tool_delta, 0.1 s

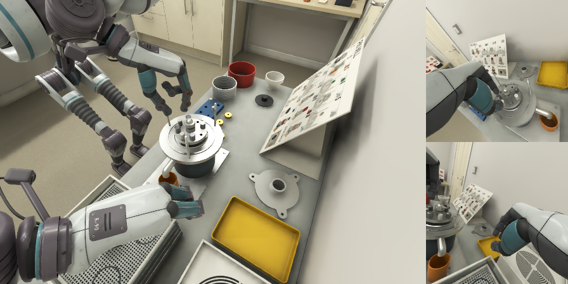R -63 360 134, 36 87 32, 89 -43 16, 15, tips 21 40 153, 30 76 154, 6 75 154. L -94 327 380, 14 98 -11, -96 11 -26, 8, tips 21 -38 153, 23 -79 155, 9 -54 90. Base. Camera 540, 0 77 63, 100 -1 0

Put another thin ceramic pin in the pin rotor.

R500500500t500500500i500500500m500500500 L497487475498500512502t500501500i499498500m500500503 B500500500
